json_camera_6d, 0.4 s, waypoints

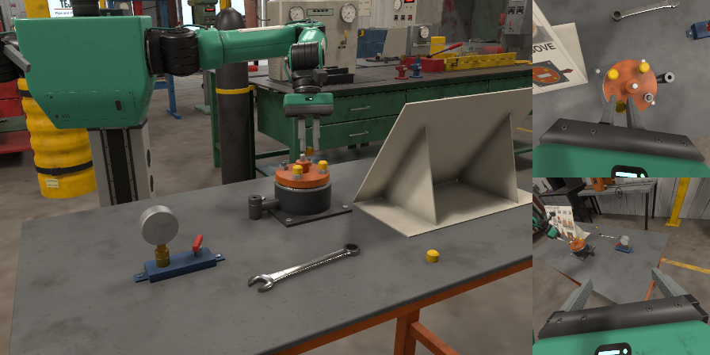R -540 -216 882, 76 62 -20, -50 35 -79, 110. L 101 -72 1026, 3 100 -4, -100 3 -4, 19. Base. Camera 426, -2 -94 -35
{"right": {"position": [-0.540, -0.216, 0.882], "rotation": [0.423, -0.702, -0.572, -0.497, 0.348, -0.795], "gripper": 0.110}, "left": {"position": [0.101, -0.072, 1.026], "rotation": [0.039, -0.039, -0.998, -0.999, 0.032, -0.040], "gripper": 0.019}, "base": [0.000, 0.000, 0.000]}

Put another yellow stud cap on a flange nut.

{"right": {"position": [-0.540, -0.216, 0.882], "rotation": [0.424, -0.701, -0.573, -0.497, 0.349, -0.795], "gripper": 0.110}, "left": {"position": [0.099, -0.059, 1.032], "rotation": [0.039, -0.039, -0.998, -0.999, 0.032, -0.040], "gripper": 0.000}, "base": [0.000, 0.000, 0.000]}
